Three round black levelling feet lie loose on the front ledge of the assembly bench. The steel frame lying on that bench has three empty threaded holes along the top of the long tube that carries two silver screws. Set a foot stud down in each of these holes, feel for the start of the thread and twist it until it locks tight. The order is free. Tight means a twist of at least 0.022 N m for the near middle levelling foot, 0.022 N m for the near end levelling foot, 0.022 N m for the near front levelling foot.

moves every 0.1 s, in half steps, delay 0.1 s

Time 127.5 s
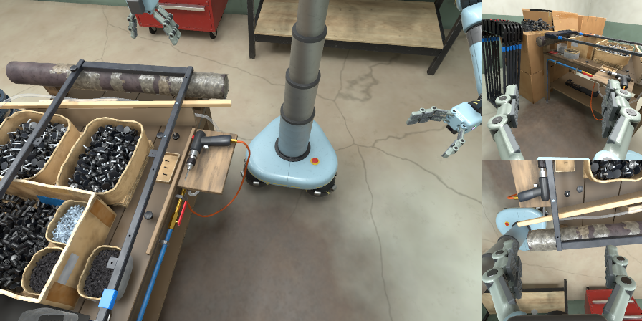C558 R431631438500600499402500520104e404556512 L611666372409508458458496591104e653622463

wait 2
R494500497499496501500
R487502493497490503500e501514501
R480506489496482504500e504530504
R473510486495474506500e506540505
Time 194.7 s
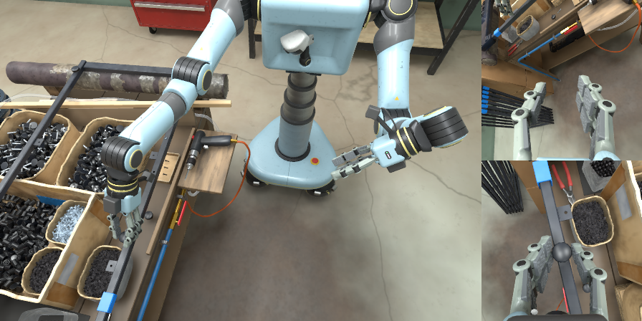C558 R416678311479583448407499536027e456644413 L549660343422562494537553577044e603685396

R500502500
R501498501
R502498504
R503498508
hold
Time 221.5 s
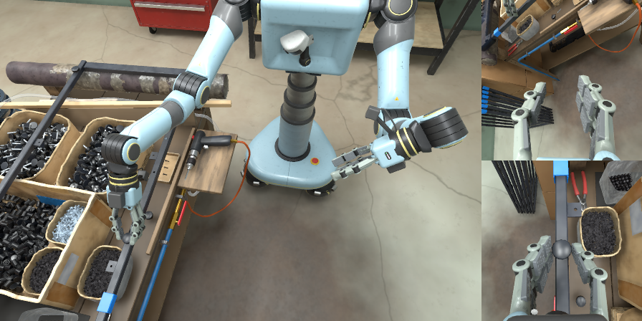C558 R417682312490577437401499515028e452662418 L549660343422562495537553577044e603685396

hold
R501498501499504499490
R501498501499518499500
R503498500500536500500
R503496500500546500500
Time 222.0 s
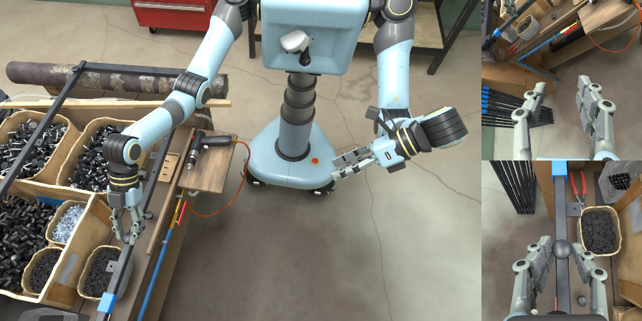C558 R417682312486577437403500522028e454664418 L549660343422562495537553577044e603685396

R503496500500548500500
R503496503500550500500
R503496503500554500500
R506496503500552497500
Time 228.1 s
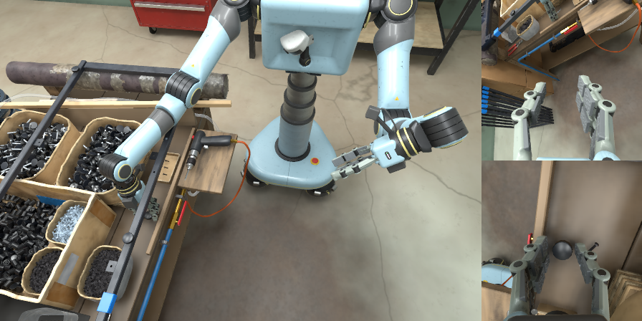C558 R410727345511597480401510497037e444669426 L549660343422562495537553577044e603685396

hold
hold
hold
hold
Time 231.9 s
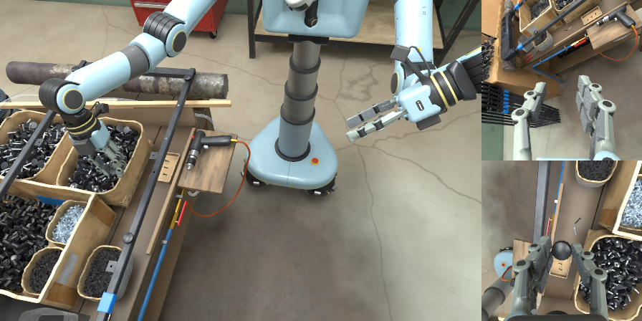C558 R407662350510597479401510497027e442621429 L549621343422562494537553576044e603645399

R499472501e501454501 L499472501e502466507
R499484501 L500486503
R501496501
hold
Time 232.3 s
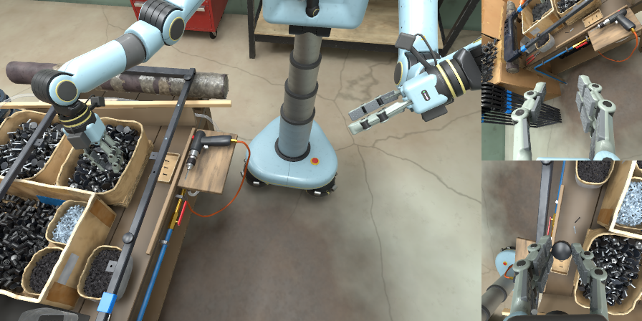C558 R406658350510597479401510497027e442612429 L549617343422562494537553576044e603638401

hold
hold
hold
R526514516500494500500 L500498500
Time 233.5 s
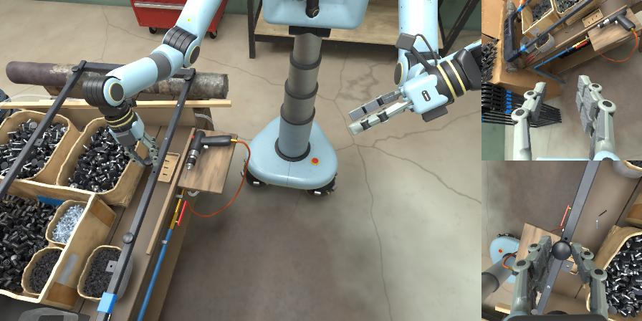C558 R425670361514597482402511480027e446641441 L549617343422562494537553576044e603638401

R500514500
R500530497
R501534499
R500524500
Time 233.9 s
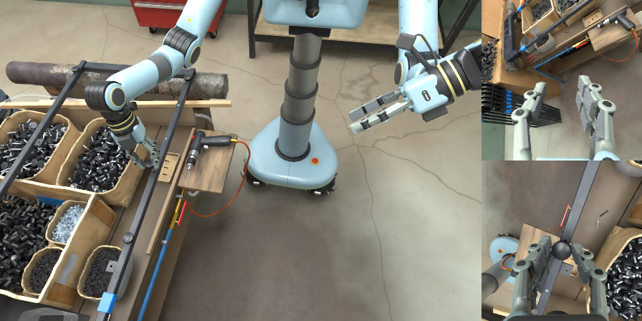C558 R425675361514597483403511481027e447642441 L549617343422562494537553576044e603638401

hold
R500502500
R500498500
hold
hold
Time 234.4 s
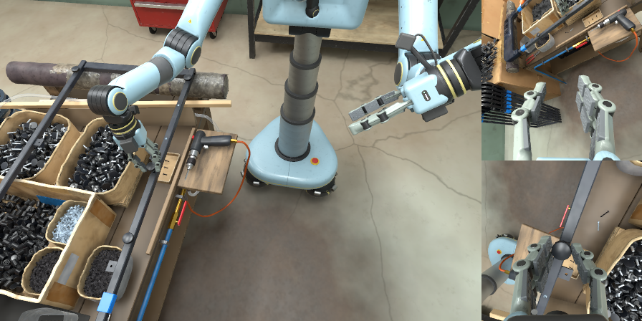C558 R425677361514597482403511480027e447642441 L549617343422562494537553576044e603638401

R500504500
R500510500
R500512500
R501508501
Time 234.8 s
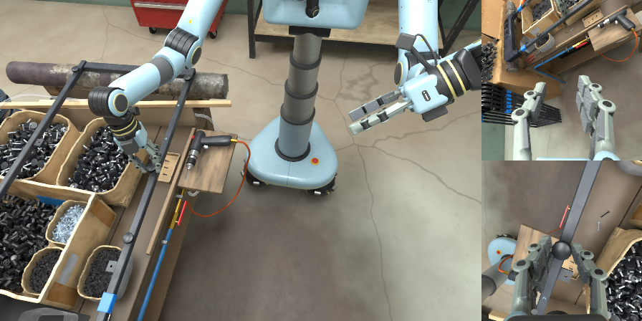C558 R425678360514597482402511480027e447643441 L549617343422562494537553576044e603638401

R501504501
hold
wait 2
R501502501
R501506501
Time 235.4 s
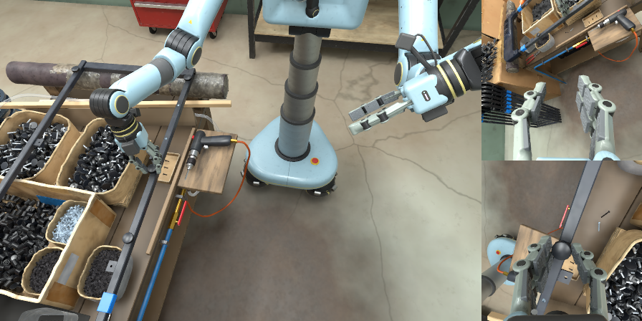C558 R425679361514597482402511481027e447643442 L549617343422562494537553576044e603638401

hold
hold
hold
R501502501
R500504503
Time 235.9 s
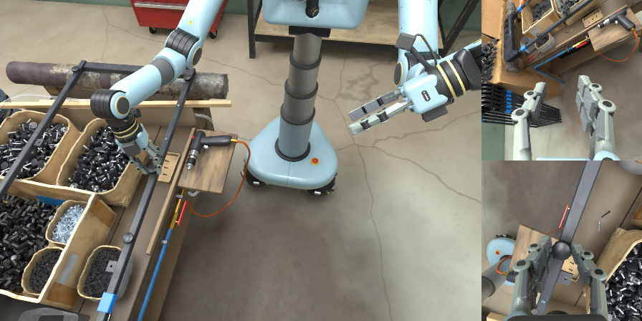C558 R425680361514597482402510481027e448643442 L549617343422562494537553576044e603638401

R501506501499498499500
R500506503
hold
hold
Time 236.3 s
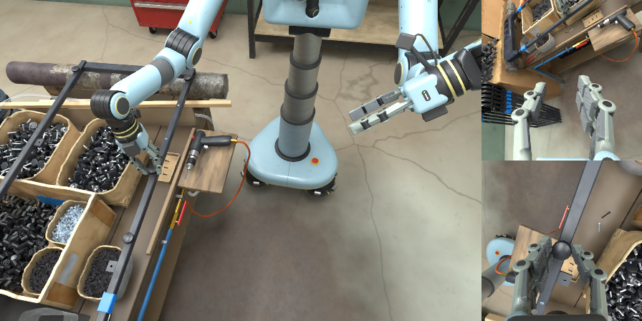C558 R425680361514597482403510480027e447644442 L549616343422562494537553576044e603638401

hold
R501502501
R501498501501500501516
hold
R500496500500500500500
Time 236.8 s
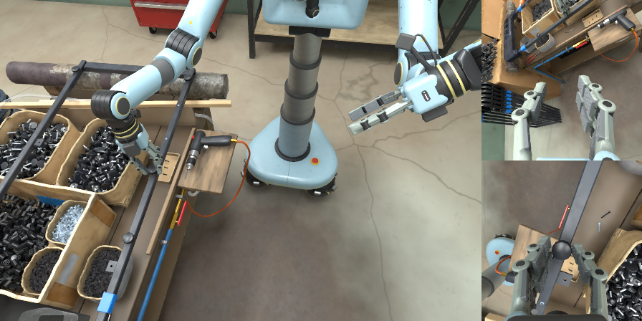C558 R425681361514597482403510480035e448644442 L549617343422562494537553576044e603638401

hold
R499494501499498501516
R492480503497488506500
R486466503493476513500
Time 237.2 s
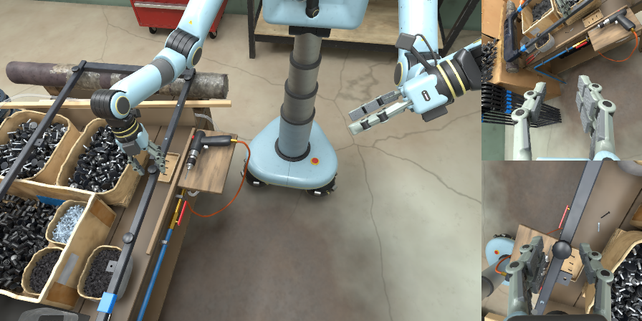C558 R425680361514597482403510479055e448644442 L549617343422562494537553576044e603638401

R486470501488454525500
R490488502487436534500
R492496500489426541500
R492496500489424544500
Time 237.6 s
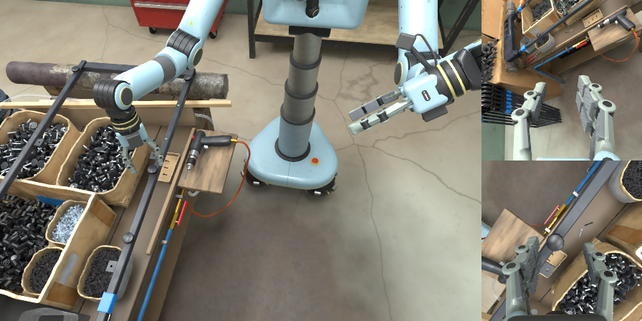C558 R422675361502597477417489446059e448645444 L549617343422562494537553576044e603638400

R489496500493428543500
R487500502496438540500
R490508502497462524500
R494518503500484508500
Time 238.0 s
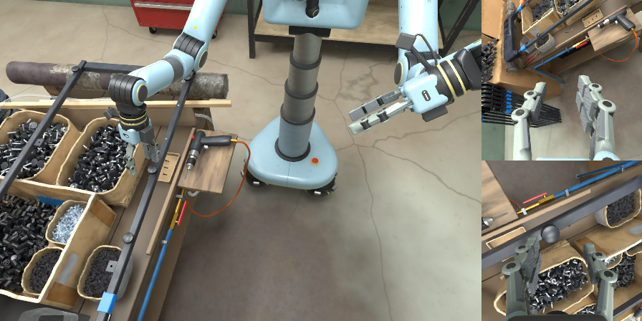C558 R420675361486594470458467416059e450651448 L549616343422562494537553576044e603638400

R496512502
R499506501500500500500
hold
hold
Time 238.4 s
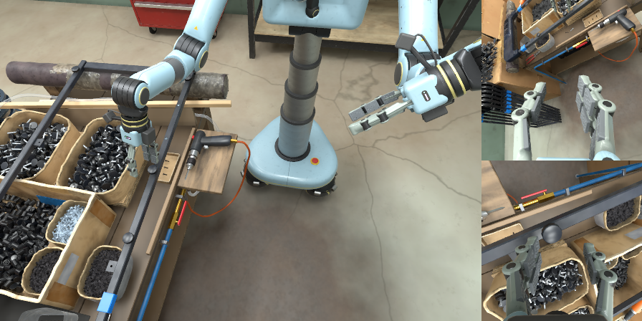C558 R419677361485594469461466415059e450653449 L549617343422562494537553576044e603638400

R497498494
R498498487
R515498481
R536498479
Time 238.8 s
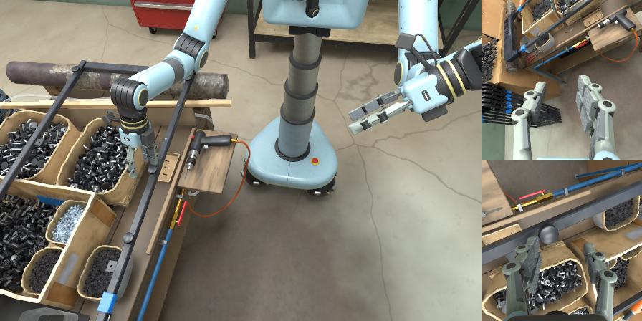C558 R419677360485594470461466414060e451652448 L549616343422562494537553576044e603638401

R549498474
R549498477
R532498492
R508500512
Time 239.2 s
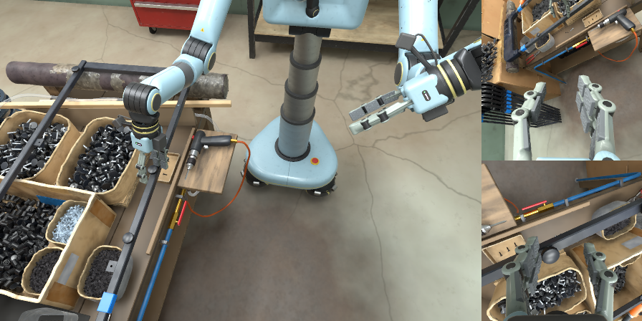C558 R428677356485594470461466414059e458653444 L549617343422562494537553576044e603638401

R464500530
R435500538
R444498519
R476502497
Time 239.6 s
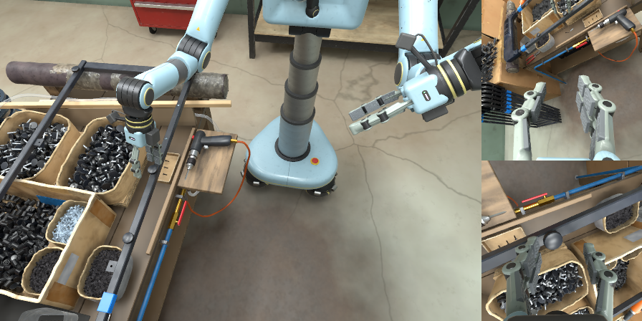C558 R419677361485594469460466415059e450653449 L548616343422562494537553576044e603638400

R513500480
R537498477
R549498474
R549498477
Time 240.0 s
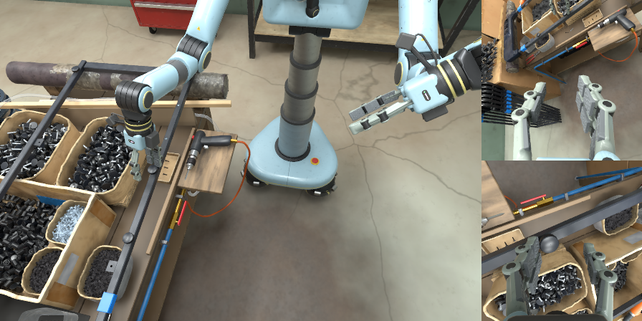C558 R423677358486594470461467414060e453652446 L549616343422562494537553576044e603638401

R534498493
R508498512
R464500533
R434500537
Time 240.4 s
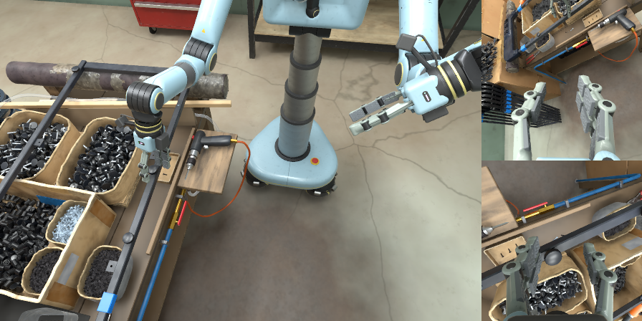C558 R426677358485594469461466415059e455654447 L549617343422562494537553576044e603638400

R443500518
R477502495
R515498481
R537496477
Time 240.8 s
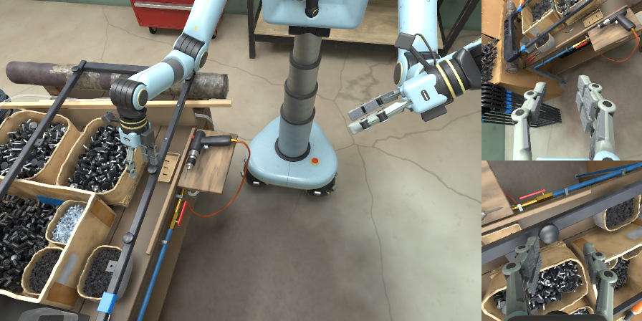C558 R419678359486594470461467414060e451652447 L549617343422562494537553576044e603638401

R549496474
R549498477
R532498492
R508498512
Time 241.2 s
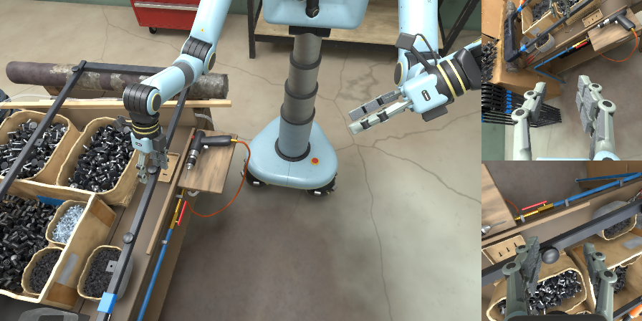C558 R428677356485594470461466414059e458653444 L549617343422562494537553576044e603638401

R466500531
R436502536
R444500519
R474500495
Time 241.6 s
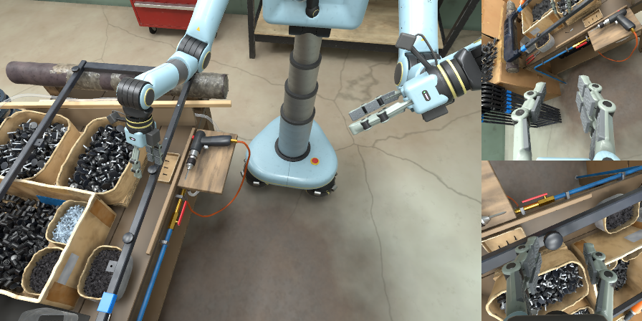C558 R420677361485594469460466415059e452653448 L549616343422562494537553576044e603638400

R513498480
R537498477
R549498477
R549498477
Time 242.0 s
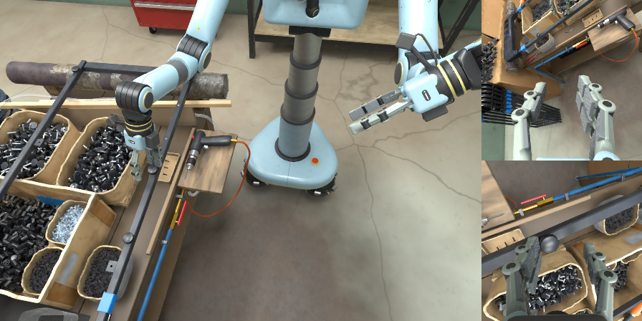C558 R424677357485594470461466414060e455652445 L549616343422562494537553576044e603638401

R534498493
R507498510
R463500531
R435500538
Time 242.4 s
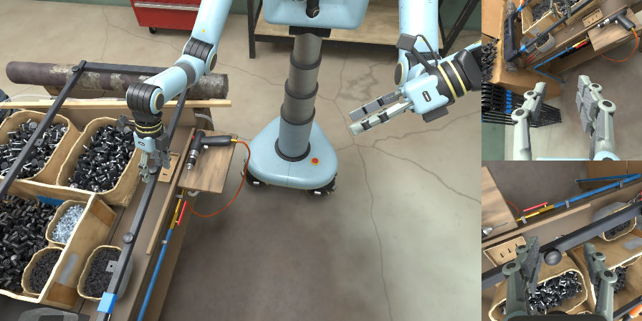C558 R426677358485594470461466415059e455654447 L549617343422562494537553576044e603638400

R444500519
R477500495
R513498480
R537498477
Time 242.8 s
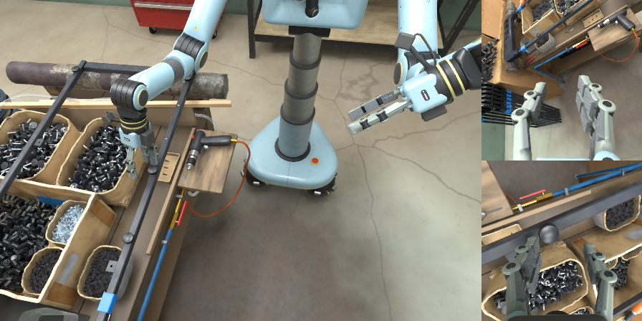C558 R419678360486594470461466415060e450652448 L548616343422562494537553576044e603638401

R549498474
R549498477
R532498492
R508498512
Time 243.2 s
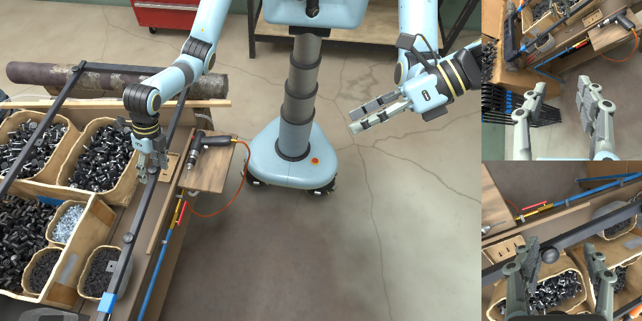C558 R428677356485594470461467414060e457652444 L549617343422562494537553576044e603638401

R466500531
R436502539
R449500526
R479500511
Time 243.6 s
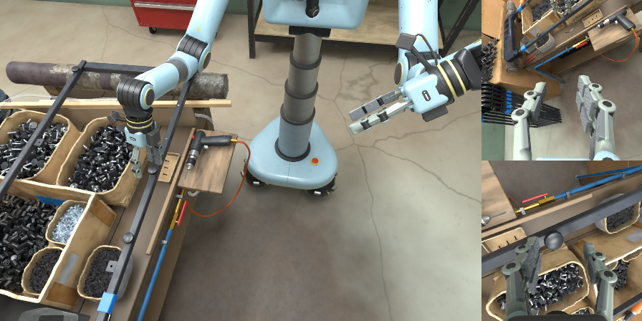C558 R420678361485594469461466415059e452653449 L549616343422562494537553576044e603638400

hold
hold
R497498492
R497498483
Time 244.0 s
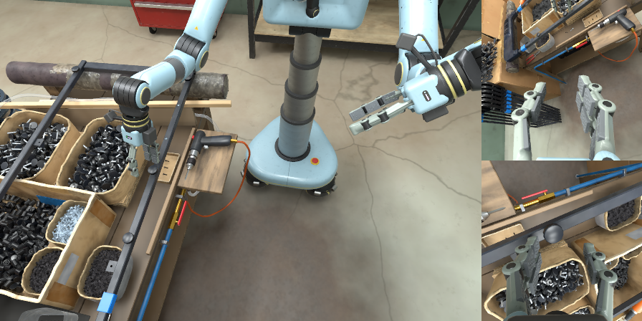C558 R419678361485594469461466415059e450653449 L549616343422562494537553576044e603638401

R515498478
R536498479
R549498474
R547498475
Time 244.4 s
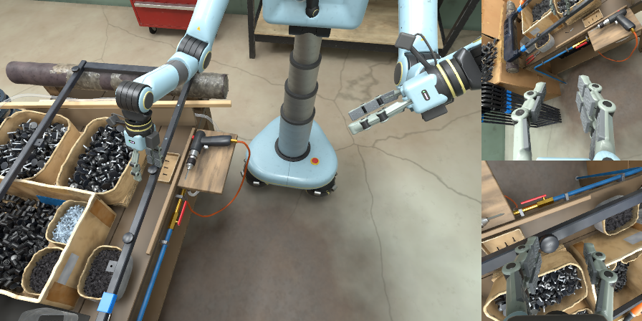C558 R423677357485594470461466414060e453652446 L549616343422562494537553576044e603638401

R532498492
R506498511
R466500531
R435502538
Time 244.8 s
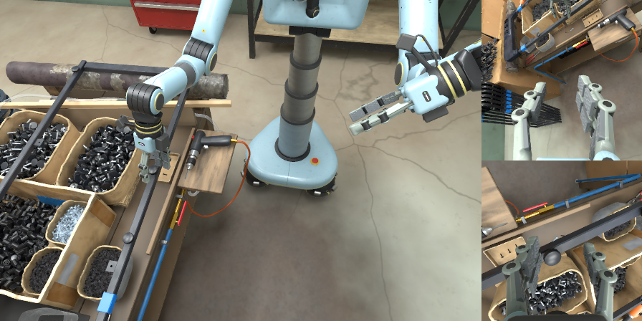C558 R428677357485594469461466415059e458653445 L549617343422562494537553576044e603638401

R444500519
R476500497
R513498480
R537498477
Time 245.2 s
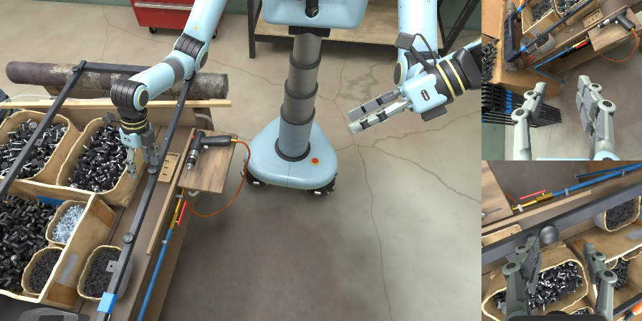C558 R419678360486594470461466414060e451652448 L548616343422562494537553576044e603638401

R549498474
R547498475
R532498492
R507498510
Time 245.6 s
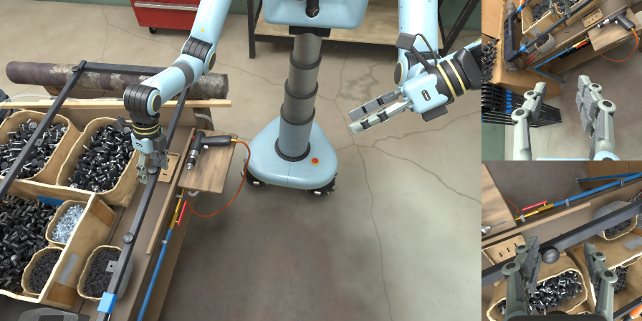C558 R428678355485594470461466414059e457652444 L549616343422562494537553576044e603638401

R466500531
R436500536
R444498519
R476500497
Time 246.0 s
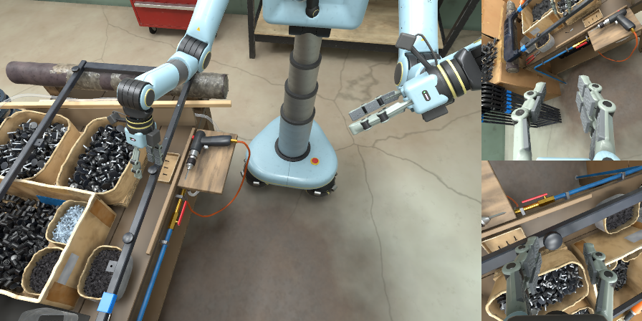C558 R419678361485594469460466415059e451653449 L548616343422562494537553576044e603638400

R513500480
R537498477
R549498474
R547498475
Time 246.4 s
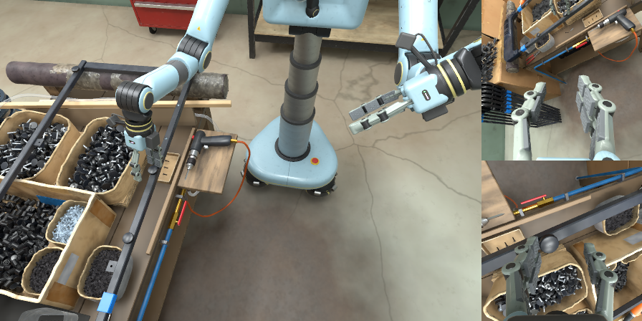C558 R423678358486594470461467414060e453652446 L549616343422562494537553576044e603638401

R532498492
R509498511
R467500530
R436500536
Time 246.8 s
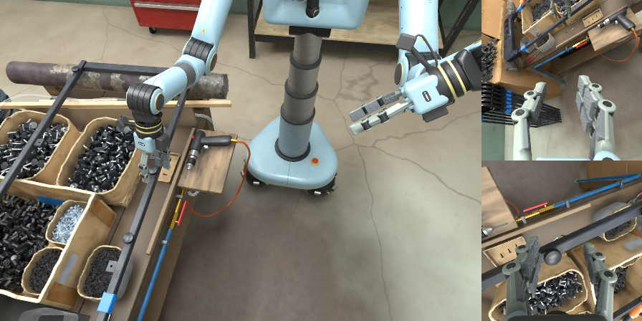C558 R428678357485594470461466415059e458653445 L549617343422562494537553576044e603638400

R444500519
R474500495
R513500480
R537498477
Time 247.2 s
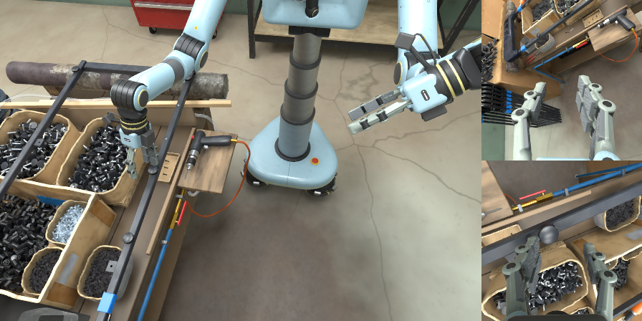C558 R419678359486594470461466414060e451652448 L548616343422562494537553576044e603638401

R549498474
R549498477
R534498493
R509498511
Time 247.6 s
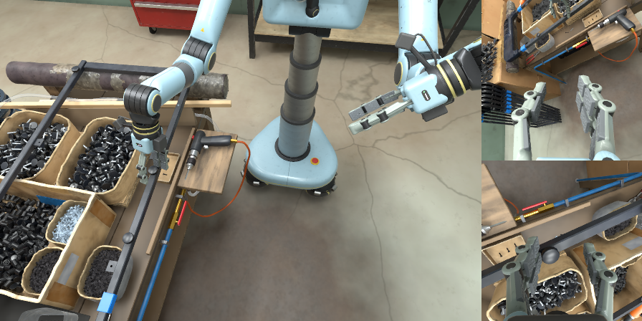C558 R428678355485594470461466414059e458653444 L549617343422562494537553576044e603638401

R464500530
R435500535
R444500519
R476500497
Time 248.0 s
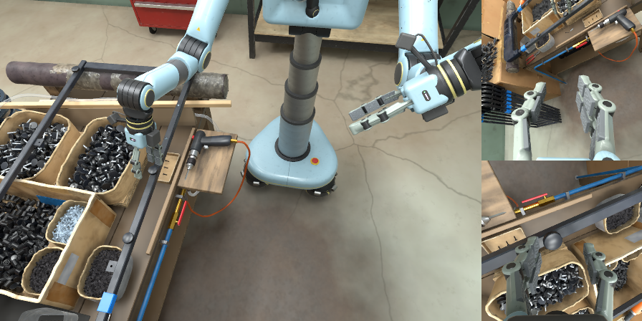C558 R420678361485594469460466415059e453653448 L549616343422562494537553576044e603638400

R515498481
R537498477
R549498474
R547498475
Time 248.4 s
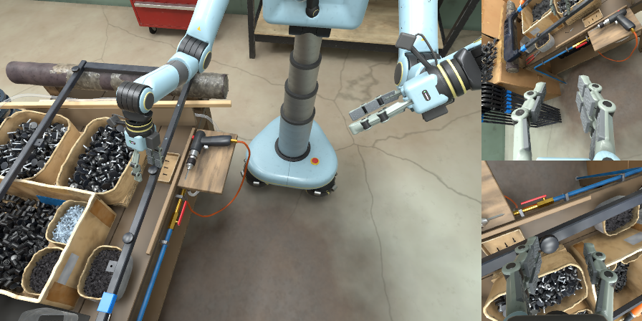C558 R423678357485594470461466414060e453652446 L549616343422562494537553576044e603638401

R532498492
R507498510
R466500531
R435500538
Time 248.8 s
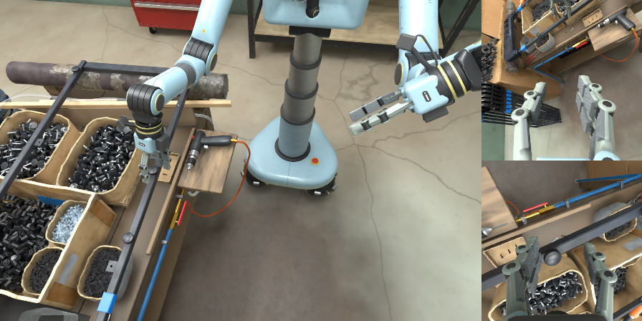C558 R428678357485594469461466415059e458653445 L549617343422562494537553576044e603638400

R444498519
R476500497
R513498480
R537498477
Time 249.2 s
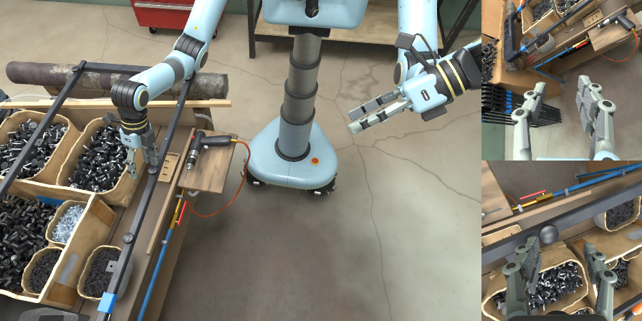C558 R419678360486594470461466414060e451652448 L548616343422562494537553576044e603638401

R549498474
R547498475
R534498490
R510498509
